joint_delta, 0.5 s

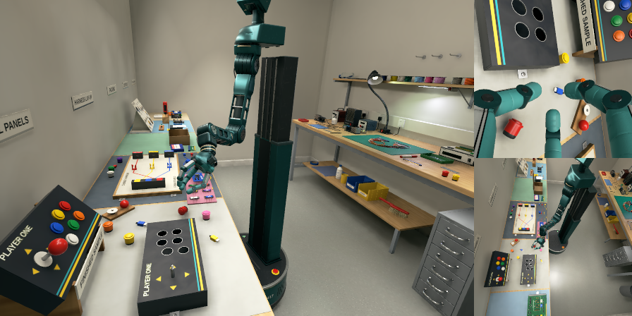R joints -35 12 99 26 -75 61, 508 317 150, 75 25 -61, 57 -72 40, 32, tips 0 -24 152, 21 12 152, -21 12 152. Torso joints 805. Base. Camera 742 1123 553, -46 -82 -33, -88 48 4

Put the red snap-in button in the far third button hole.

R515497503504498496501t500500500i500500500m500500500 B500500501
